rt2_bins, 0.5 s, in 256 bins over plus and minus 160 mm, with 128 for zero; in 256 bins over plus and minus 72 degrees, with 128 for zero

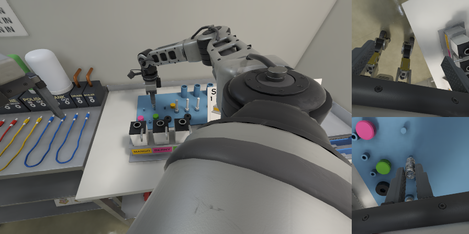R 459 -512 80, 0 0 -100, 60 -80 0, 17. L 396 -78 334, 0 0 -100, 0 -100 0, 110. Base. Head -61 46. Camera 80 -70 541, 34 -61 -72, -87 -49 0

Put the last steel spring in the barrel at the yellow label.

0 108 177 199 139 136 128 232 128 128 128 128 128 128 0 128 128 128 128 128
